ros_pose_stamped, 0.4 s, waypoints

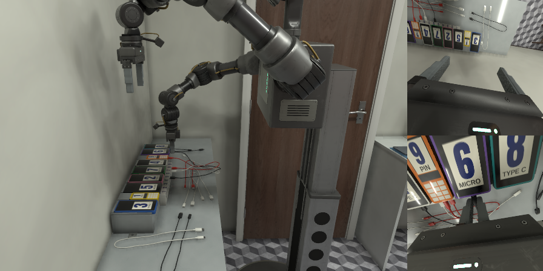R 548 -321 900, -1 -3 -100, 7 -100 3, 11. L 571 181 1340, 0 0 -100, 0 100 0, 110. Base. Camera 299 1087 1502, 5 -94 -34, -100 -6 0
right_pose: {position: {x: 0.5479, y: -0.3211, z: 0.9000}, orientation: {x: 0.999, y: 0.035, z: -0.006, w: 0.013}}
right_gripper: {position: 0.0108}
left_pose: {position: {x: 0.5707, y: 0.1811, z: 1.3398}, orientation: {x: 0.000, y: -1.000, z: -0.001, w: 0.001}}
left_gripper: {position: 0.1100}
base: {forward: 0.0000, left: 0.0000, turn_left: 0.000}

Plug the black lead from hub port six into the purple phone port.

right_pose: {position: {x: 0.5523, y: -0.3146, z: 0.9054}, orientation: {x: 0.999, y: 0.037, z: 0.001, w: 0.007}}
right_gripper: {position: 0.0000}
left_pose: {position: {x: 0.5714, y: 0.1825, z: 1.3392}, orientation: {x: 0.000, y: -1.000, z: 0.000, w: 0.001}}
